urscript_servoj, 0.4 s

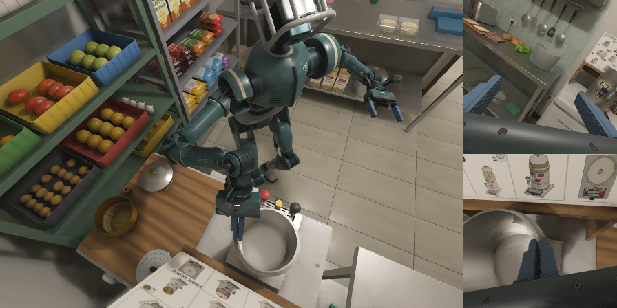R joints 78 69 -49 102 57 -99 -125, 517 -464 279, 53 -34 -78, -57 -82 -3, 4. L joints -42 54 38 139 -88 18 -12, 404 286 207, 86 -51 -7, -48 -84 25, 110. Torso joints 379. Base. Camera 622 -504 863, -49 21 -84, 48 88 -6
servoj([1.3582, 1.2077, -0.8560, 1.7835, 0.9909, -1.7209, -2.1792]) # right
rq_move(245) # right
servoj([-0.7389, 0.9386, 0.6568, 2.4211, -1.5324, 0.3226, -0.2112]) # left
rq_move(0) # left
set_torso([0.379])
set_base([0.000, 0.000, 0.0000])

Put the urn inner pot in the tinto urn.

servoj([1.2559, 1.2583, -0.8734, 1.8379, 0.9816, -1.6175, -2.1157]) # right
rq_move(255) # right
servoj([-0.7397, 0.9358, 0.6578, 2.4215, -1.5287, 0.3237, -0.2162]) # left
